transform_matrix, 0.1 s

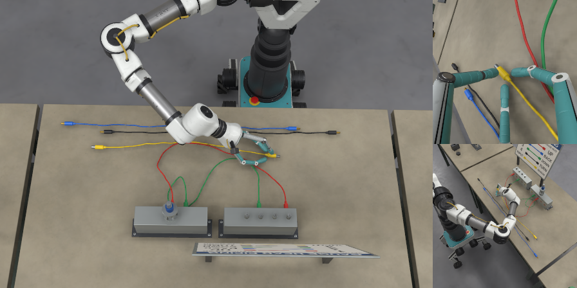R 532 -51 17, 8 77 -64, -7 -63 -77, 25, tips 0 -19 200, 16 9 199, -16 9 199. Base. Camera 1305 -237 1703, -43 1 -90, -2 100 2
matrix: 0.994 -0.075 0.084 0.532 -0.113 -0.633 0.766 -0.051 -0.004 -0.771 -0.637 0.017; gripper: 0.025; thumb: 0.000 -0.019 0.200; index: 0.016 0.009 0.199; middle: -0.016 0.009 0.199
base: 0.000 0.000 0.000

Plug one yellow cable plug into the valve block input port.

matrix: 0.993 -0.075 0.086 0.532 -0.114 -0.632 0.766 -0.049 -0.003 -0.771 -0.637 0.014; thumb: 0.000 -0.019 0.199; index: 0.016 0.010 0.199; middle: -0.017 0.010 0.200
